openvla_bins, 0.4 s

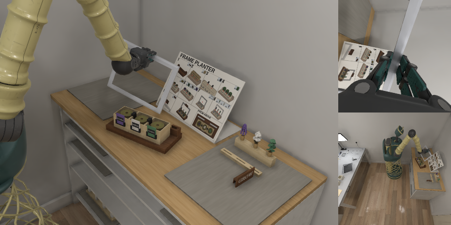R -88 -247 1478, 35 -28 89, 36 -84 -41, 21. Base. Camera 915, 4 -85 -53

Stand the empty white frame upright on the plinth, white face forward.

136 161 93 142 173 100 25 128 128 128
